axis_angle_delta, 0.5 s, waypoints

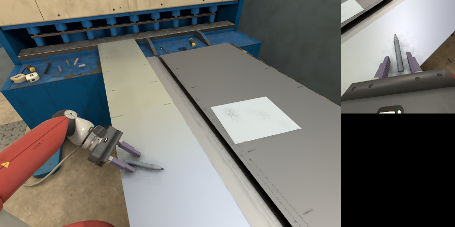R 346 154 20, 67 -45 -58, -56 -83 0, 45. Camera 354 -191 506, 24 70 -67, 94 -35 -2

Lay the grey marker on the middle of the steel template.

position: 0.0 0.0 -0.1; rotation: 0.28 0.52 -0.81 0.5; gripper: 0.5
